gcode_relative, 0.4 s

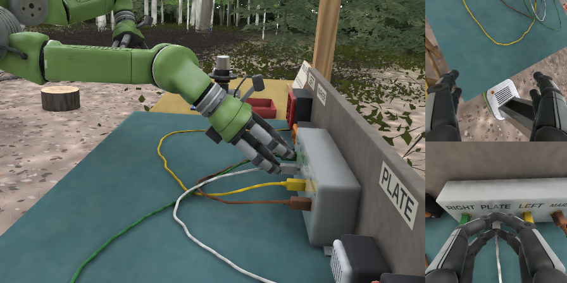R 725 -117 70, 80 1 -61, 1 -100 0, 0, tips 18 -4 145, 18 5 146, -18 9 147, -18 -9 147. L 336 328 139, 33 -53 -78, -43 -82 38, 126, tips 18 74 147, 18 -74 147, -18 -74 147, -18 74 147. Base. Camera 660 -821 335, -8 94 -32, 99 10 4

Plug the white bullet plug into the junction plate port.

T1 G91 G1 X10.9 Y0.4 Z1.9
T2 G91 G1 X-0.6 Y0.0 Z0.2
M100 (base) -0.3 0.0 0.0
